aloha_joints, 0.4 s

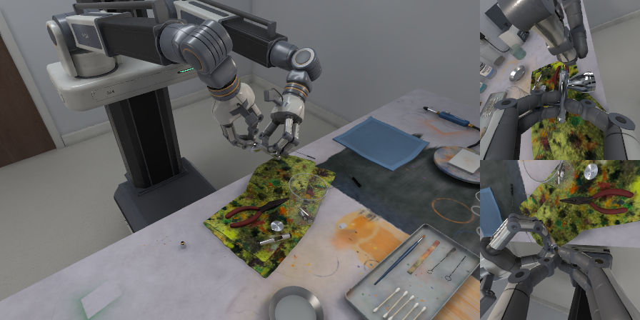R joints -6 98 240 23 -98 102, 689 -8 151, -5 38 -92, -6 -92 -38, 0, tips 0 -6 145, 12 5 146, -12 4 146. L joints 4 86 170 52 -72 -25, 718 35 102, 32 -73 -60, -89 -3 -45, 4, tips 0 14 130, 12 -7 131, -12 -7 131. Torso joints 596. Camera 1149 -351 543, -65 44 -62, 59 81 -3
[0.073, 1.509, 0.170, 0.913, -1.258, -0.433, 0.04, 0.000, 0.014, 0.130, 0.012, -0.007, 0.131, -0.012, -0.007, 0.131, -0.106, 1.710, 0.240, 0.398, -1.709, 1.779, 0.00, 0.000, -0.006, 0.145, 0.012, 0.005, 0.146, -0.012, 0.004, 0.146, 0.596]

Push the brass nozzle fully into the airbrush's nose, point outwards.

[0.073, 1.509, 0.170, 0.913, -1.259, -0.433, 0.00, 0.000, -0.004, 0.117, 0.012, 0.011, 0.116, -0.012, 0.009, 0.121, -0.110, 1.707, 0.241, 0.398, -1.705, 1.781, 0.00, 0.000, -0.003, 0.144, 0.012, 0.001, 0.145, -0.012, 0.001, 0.146, 0.596]
